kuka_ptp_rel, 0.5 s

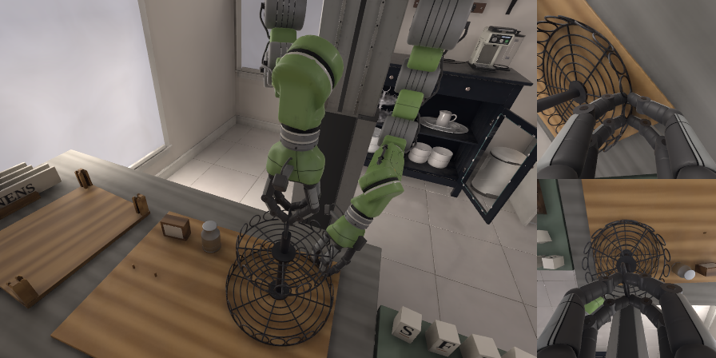R joints -22 22 74 11 53 -139 164, 568 5 262, -1 0 -100, 2 -100 0, 0, tips 18 -11 144, 18 3 141, -18 8 144, -18 -4 141. L joints -6 -27 46 78 42 -93 -10, 479 91 33, 31 -28 -91, -67 62 -42, 0, tips 18 8 145, 18 -6 146, -18 -6 146, -18 8 146. Torso joints 739. Base. Camera 946 89 614, -77 -26 -59, -36 93 6

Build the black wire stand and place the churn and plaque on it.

R: PTP_REL {A1 -0.22, A2 1.43, A3 -0.08, A4 1.31, A5 2.51, A6 -4.13, A7 -15.11}
R: GRIP(3.4)
R: SET_thumb({thumb_x -0.1, thumb_y -15.0, thumb_z 5.5})
R: SET_index({index_x 0.0, index_y 19.7, index_z 9.9})
R: SET_middle({middle_x 0.0, middle_y 16.7, middle_z 5.3})
R: SET_ring({ring_x 0.0, ring_y -15.1, ring_z 6.4})
L: PTP_REL {A1 -0.04, A2 -0.15, A3 0.04, A4 0.16, A5 -0.03, A6 0.00, A7 0.04}
L: SET_ring({ring_x 0.0, ring_y 0.6, ring_z 1.0})
